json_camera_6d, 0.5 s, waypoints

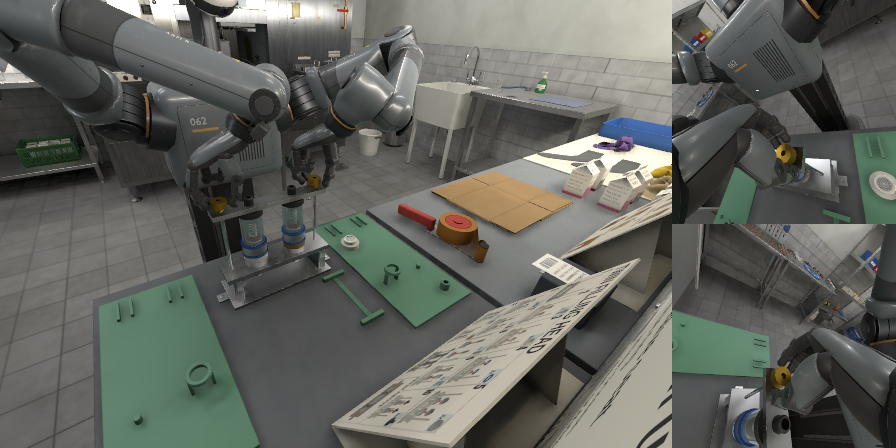R -221 -44 574, -3 84 54, -100 2 -9, 35, tips 17 21 123, 26 73 124, 6 73 125, -13 40 66. L -48 -102 675, -4 84 55, 92 24 -30, 36, tips 17 -21 123, 26 -73 125, 6 -73 124, -13 -40 67. Base. Camera 527, 4 -84 -55
{"right": {"position": [-0.221, -0.044, 0.574], "rotation": [0.088, 0.538, -0.838, -0.996, 0.019, -0.092], "gripper": 0.035, "thumb": [0.017, 0.021, 0.123], "index": [0.026, 0.073, 0.124], "middle": [0.006, 0.073, 0.125], "ring": [-0.013, 0.040, 0.066]}, "left": {"position": [-0.048, -0.102, 0.675], "rotation": [0.383, -0.493, 0.781, 0.923, 0.242, -0.300], "gripper": 0.036, "thumb": [0.017, -0.021, 0.123], "index": [0.026, -0.073, 0.125], "middle": [0.006, -0.073, 0.124], "ring": [-0.013, -0.040, 0.067]}, "base": [0.000, 0.000, 0.000]}

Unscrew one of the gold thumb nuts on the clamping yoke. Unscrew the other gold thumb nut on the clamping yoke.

{"right": {"position": [-0.222, -0.044, 0.573], "rotation": [-0.886, 0.227, -0.405, -0.463, -0.488, 0.740], "gripper": 0.035, "thumb": [0.016, 0.021, 0.123], "index": [0.026, 0.073, 0.124], "middle": [0.006, 0.073, 0.125], "ring": [-0.013, 0.040, 0.066]}, "left": {"position": [-0.048, -0.101, 0.675], "rotation": [0.999, 0.026, 0.022, 0.004, 0.548, -0.836], "gripper": 0.036, "thumb": [0.017, -0.020, 0.123], "index": [0.026, -0.073, 0.125], "middle": [0.006, -0.073, 0.124], "ring": [-0.013, -0.040, 0.067]}, "base": [0.000, 0.000, 0.000]}
